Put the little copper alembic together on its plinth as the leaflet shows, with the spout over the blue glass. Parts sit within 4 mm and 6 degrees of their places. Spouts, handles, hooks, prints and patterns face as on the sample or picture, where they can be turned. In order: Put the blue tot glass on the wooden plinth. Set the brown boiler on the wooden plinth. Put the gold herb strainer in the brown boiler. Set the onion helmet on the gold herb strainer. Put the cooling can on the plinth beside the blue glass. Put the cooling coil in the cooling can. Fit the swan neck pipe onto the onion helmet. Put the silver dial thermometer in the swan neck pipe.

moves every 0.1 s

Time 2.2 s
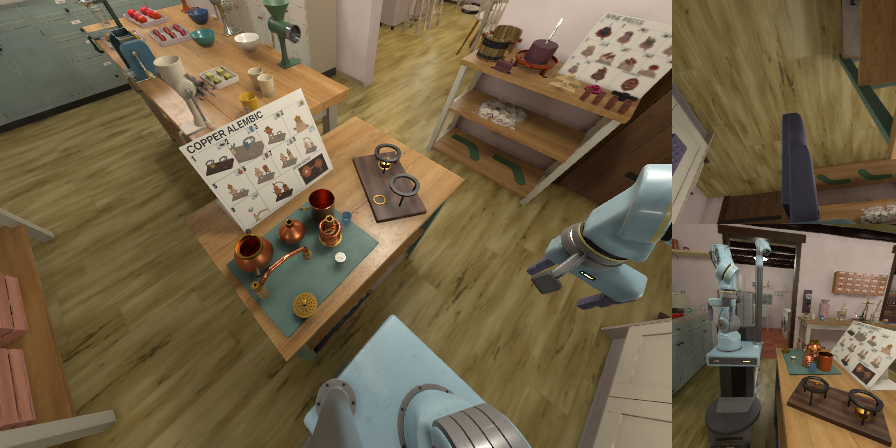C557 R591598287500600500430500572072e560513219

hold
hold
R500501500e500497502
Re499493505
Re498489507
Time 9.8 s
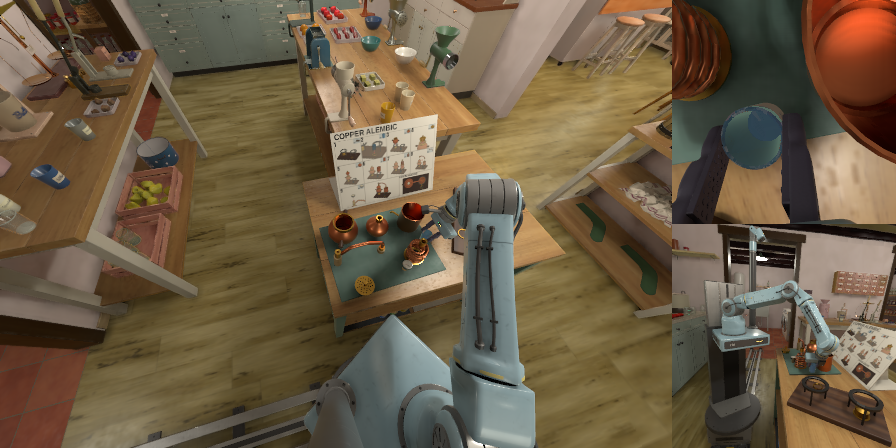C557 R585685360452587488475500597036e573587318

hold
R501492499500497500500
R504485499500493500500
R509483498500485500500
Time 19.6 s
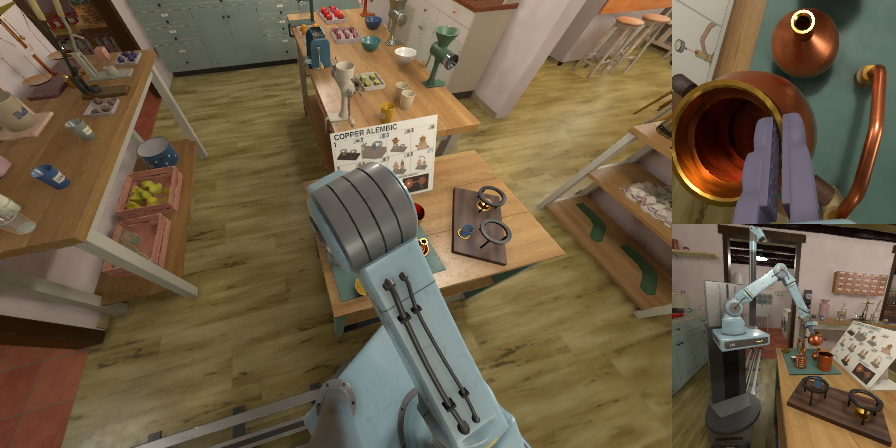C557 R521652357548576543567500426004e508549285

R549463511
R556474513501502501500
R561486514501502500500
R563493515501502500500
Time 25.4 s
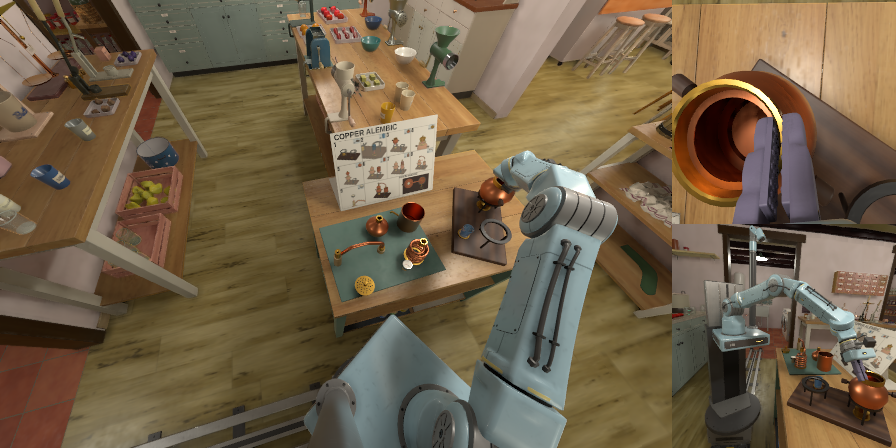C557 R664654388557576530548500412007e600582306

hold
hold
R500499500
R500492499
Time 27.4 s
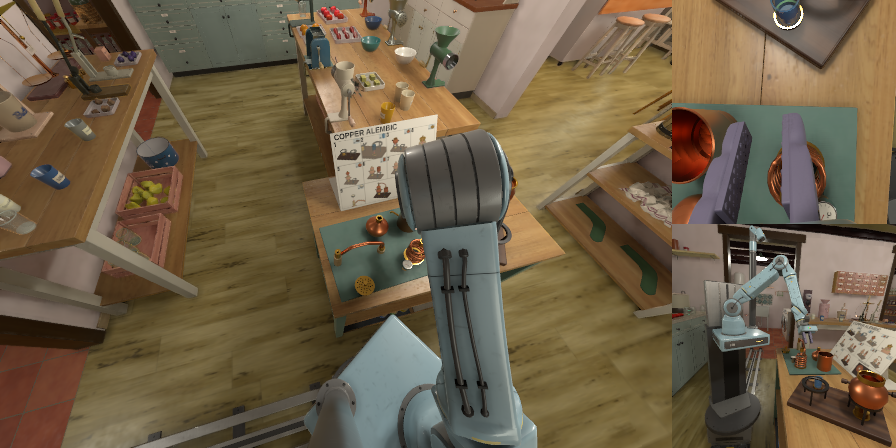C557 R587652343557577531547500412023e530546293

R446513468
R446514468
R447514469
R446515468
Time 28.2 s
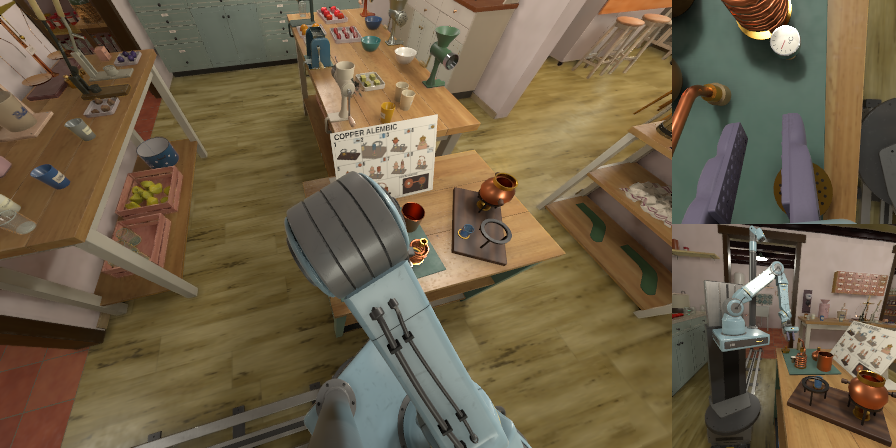C557 R541665316557576531547501412026e502547279

R454521472
R465521480
R479519488
R491513494
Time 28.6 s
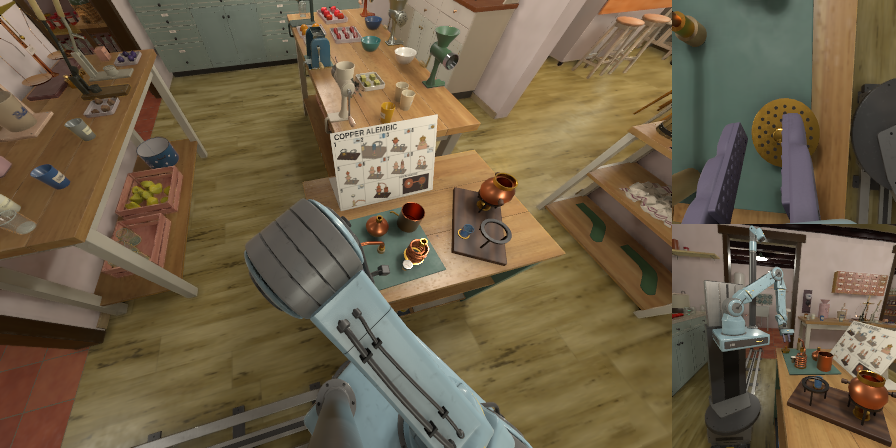C557 R528673308557576530547500412026e492554275

R497505498
hold
hold
hold
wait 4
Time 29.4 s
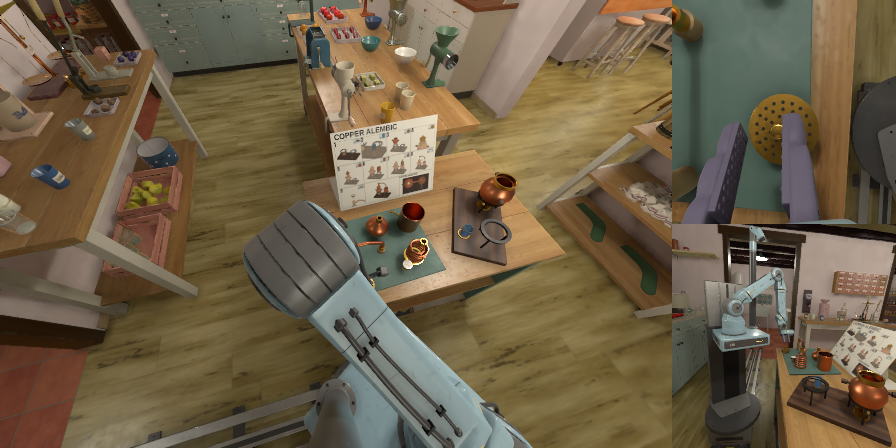C557 R527673308557577530547500412026e491555276

R500508500
R500517501
R500522501
R500521501e486523505
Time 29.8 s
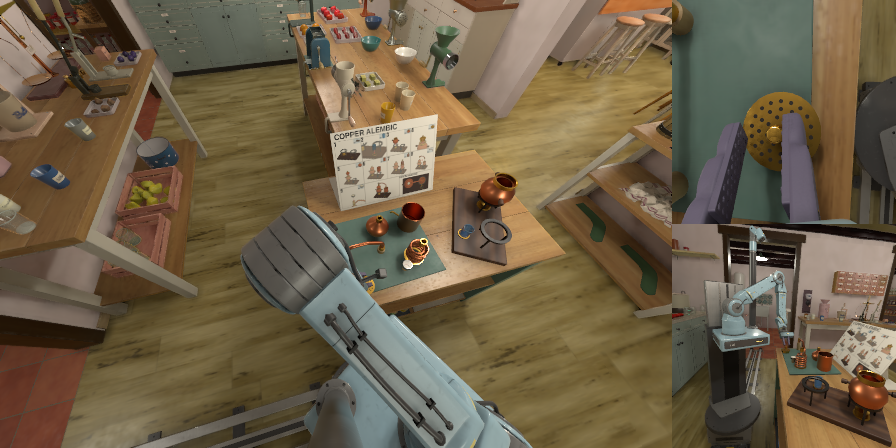C557 R527679308557577530547500412026e488561278

R499518501
R499513501
R500506501
R500502500
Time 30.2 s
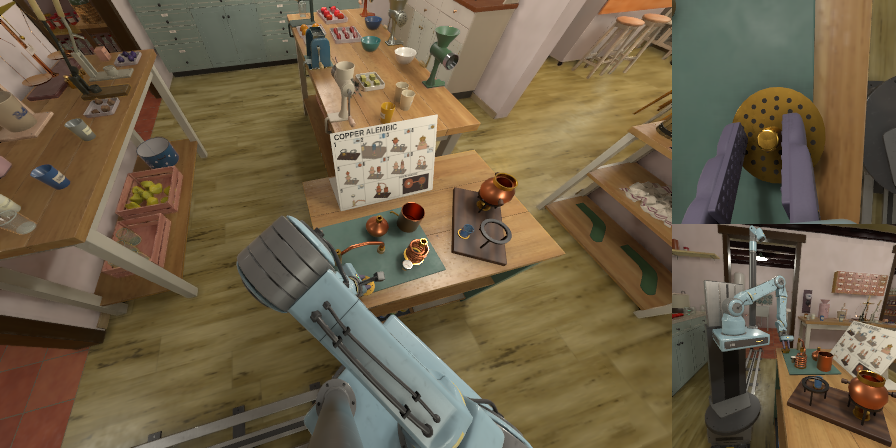C557 R527685309557577530547500412026e484567279

hold
R500500500500500500482
hold
hold
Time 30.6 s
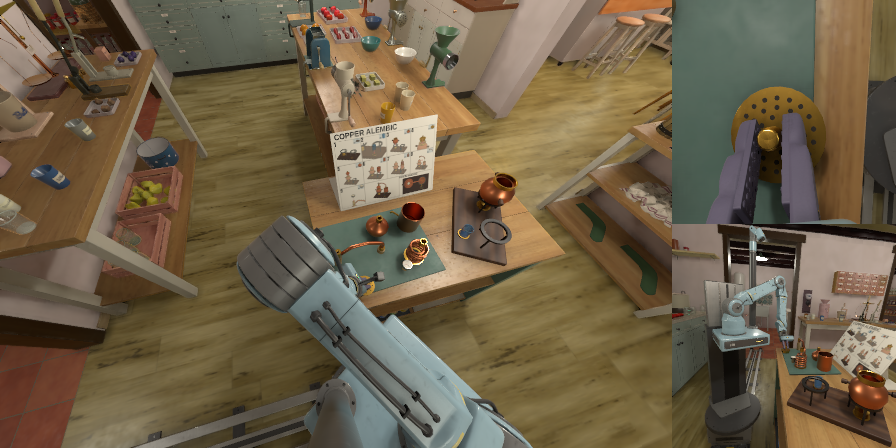C557 R527685309557577530547500412015e484567279

hold
hold
hold
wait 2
R500490500
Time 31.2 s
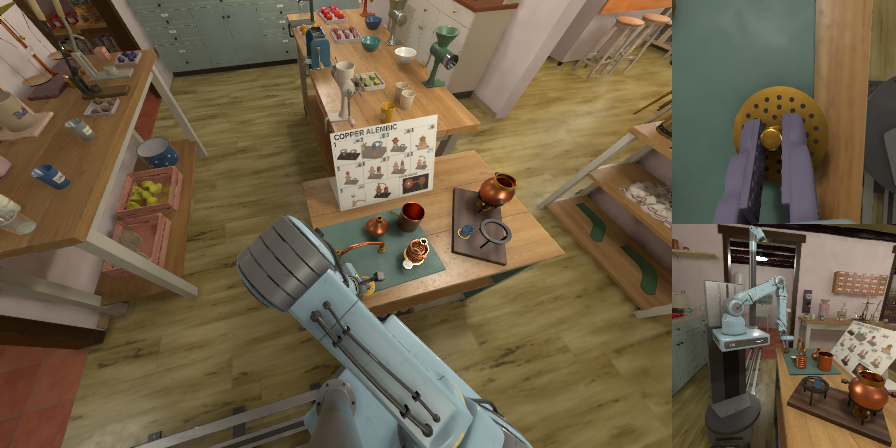C557 R527685309557577530547500412012e484567279

R502479502
R508466505
R515457510
R525454517500501500500
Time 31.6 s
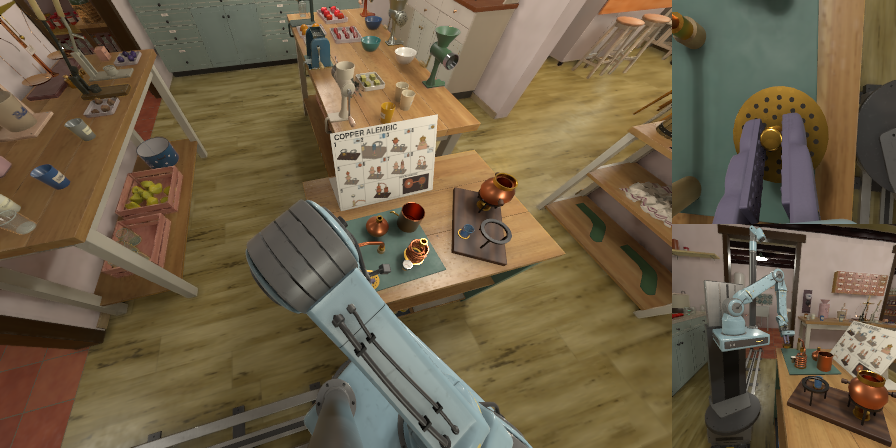C557 R530672311557577530547500412012e493554277

R534457523
R541464526
R544469528500501500500
R547474530
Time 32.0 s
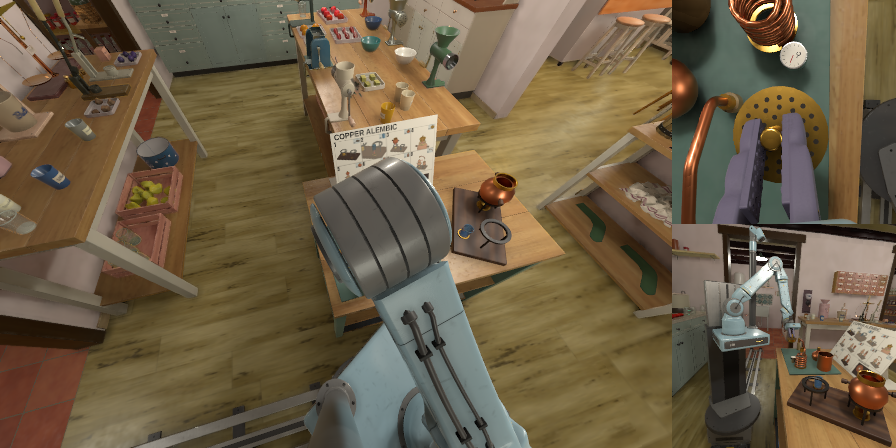C557 R547656322557577529545500411012e511541277

R548478531e531491508
R548481532500501499500
R549483533
R549486532
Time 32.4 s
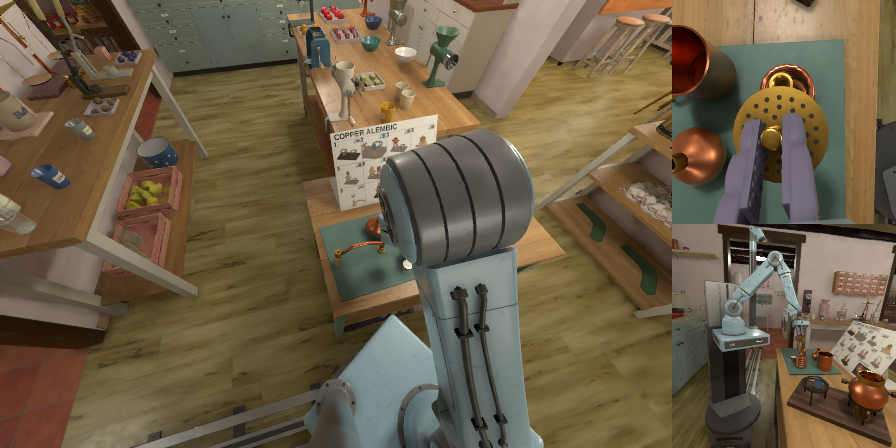C557 R566648334558576528544500410012e525538282

R550487532501501500500
R550489533
R550490533
R550491533500501500500
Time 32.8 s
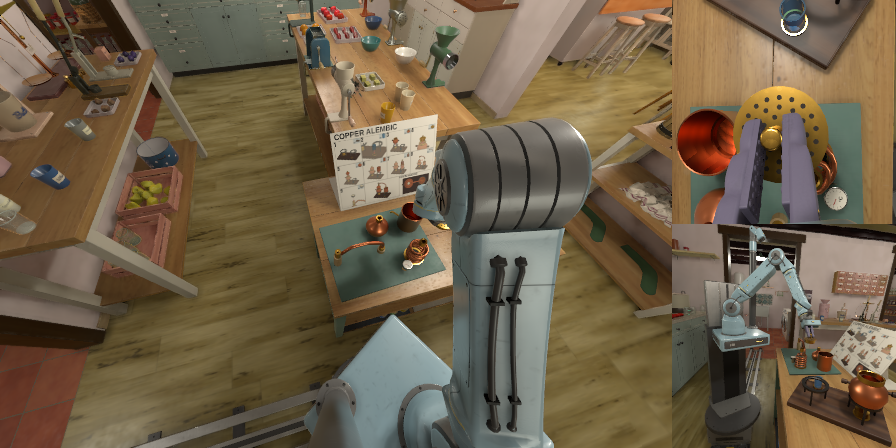C557 R591642349558576528543500410012e540539289

R551492533
R551493533
R550493533
R551493533501501500500
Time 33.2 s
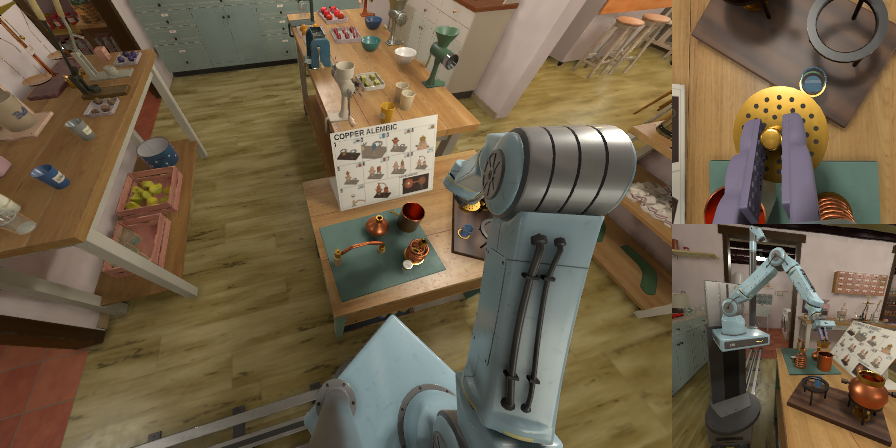C557 R613639364559576527542499409012e559545295

R550494533
R550495533500501500500
R550495533
R548497533
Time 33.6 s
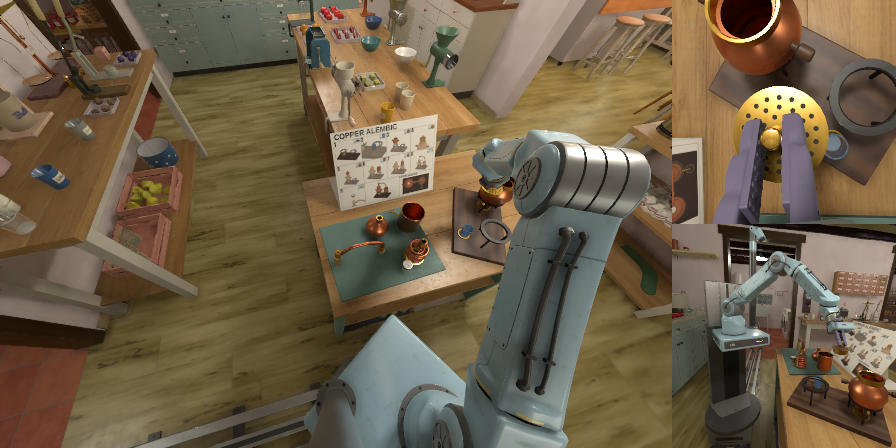C558 R635636378559576525540499408012e577555301

R546498531501500500500
R542501529
R536503525
R530506521500501499500
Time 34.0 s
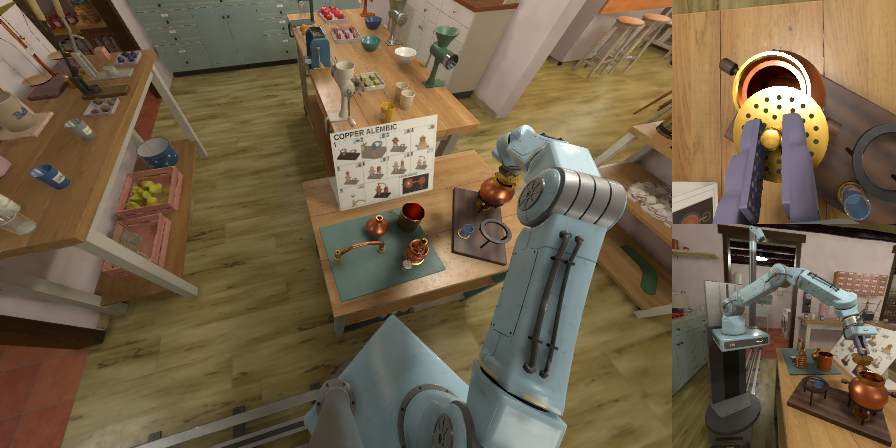C557 R654636390559576526540500408012e592572306

R521509516
R512511510500500500500
R505506504
hold
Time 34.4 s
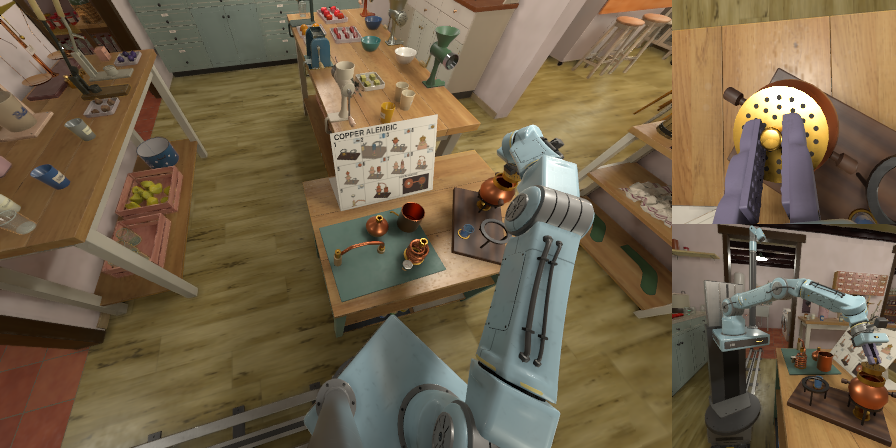C558 R661640394560576525539500408012e596585309

hold
hold
hold
R499503501
R499507502
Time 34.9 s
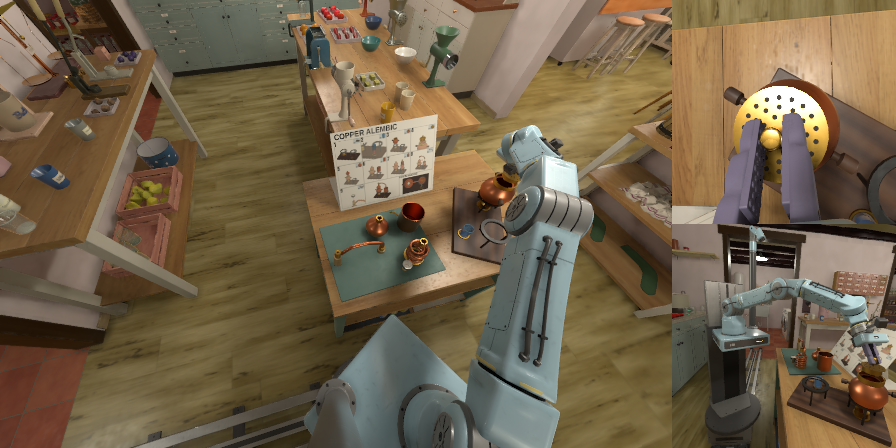C557 R661640394560576525539500408012e596585309

R499510502
R499509501
R499511500
R500513500
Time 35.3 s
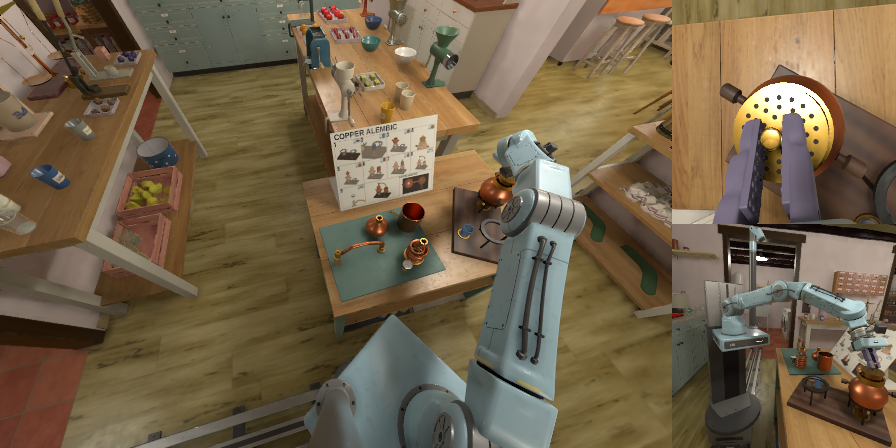C557 R660645395560576525539500408012e596588310

R501514500
R500513500
R500510500
R500507500
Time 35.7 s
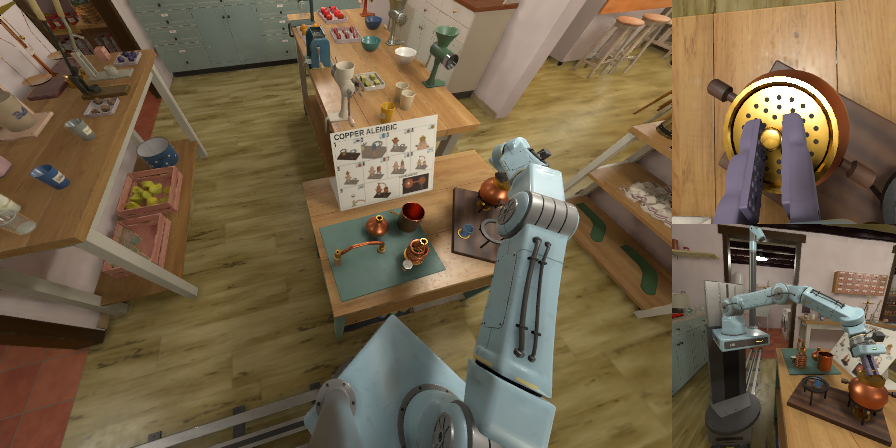C557 R660650395560576525539500408012e596591311

R500505500
R500505500
R500503500
hold
